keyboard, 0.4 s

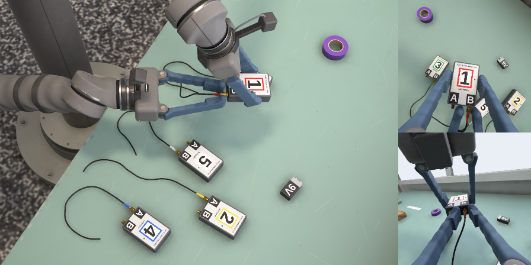R 42 913 526, 99 9 5, 5 0 -100, 16. L 105 907 544, 42 91 2, 5 0 -100, 53. Camera 1081, 0 90 44, 100 -1 0

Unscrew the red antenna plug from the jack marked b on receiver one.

R> d2 w1 i35 e3 j1 L> x10
